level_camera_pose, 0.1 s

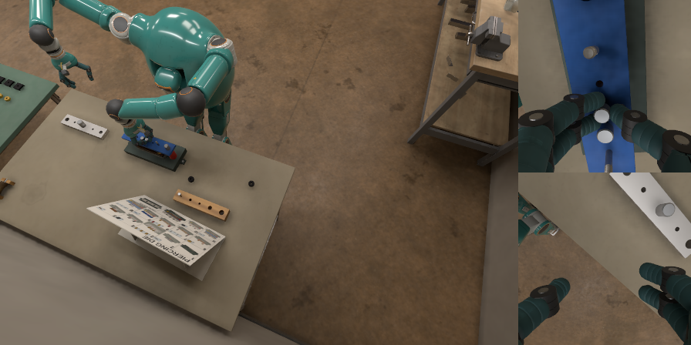R -822 915 860, -1 100 0, -91 -1 -41, 63, tips 0 -41 145, 12 39 146, -12 39 147. L -524 1009 606, 2 100 5, -53 6 -85, 5, tips 0 13 145, 12 -8 147, -12 -10 147. Base. Camera 1983, -2 92 40, 100 2 0
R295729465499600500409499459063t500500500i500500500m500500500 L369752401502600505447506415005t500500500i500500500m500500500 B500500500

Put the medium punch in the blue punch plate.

R295729465499600500409499459064i500501500m500501500 L369752401502600505447506415008t500501500i500497500m500497500
